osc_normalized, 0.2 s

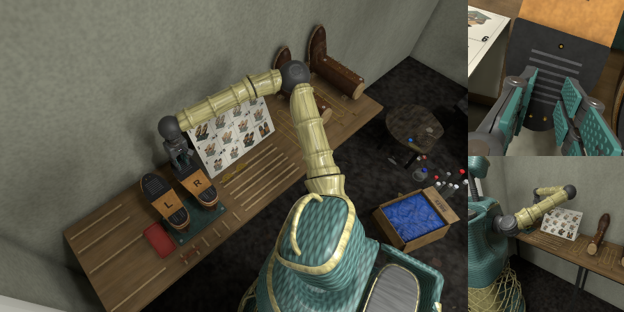R 705 -195 181, 0 1 -100, 31 95 1, 31. Base. Camera 125 256 1299, 30 -44 -84, -85 -53 -3

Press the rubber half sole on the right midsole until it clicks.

[0.002, 0.001, -0.047, 0.007, 0.006, -0.004, 0.44, 0.000, 0.000, 0.000]
